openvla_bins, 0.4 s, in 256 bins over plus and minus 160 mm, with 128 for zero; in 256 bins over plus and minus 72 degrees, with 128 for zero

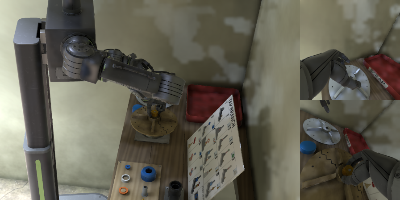R 21 53 1913, -6 80 60, 79 -33 52, 29, tips 13 15 105, 20 56 106, 5 58 105, -8 33 53, -18 33 48. L 0 -123 2078, 70 67 25, -26 56 -79, 42, tips 13 -2 105, 13 -77 105, 5 -36 62, -8 -34 55, -18 -33 50. Base. Camera 1279, 6 -80 -59

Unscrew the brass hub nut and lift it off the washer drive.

128 127 129 128 119 121 51 128 135 126 127 126 127 128 126 127 128 128 126 128 128 126 128 128 129 128 128 128 134 128 128 128 128 128 128 128 128 128 128 128 128 128 128 128 128 128 128
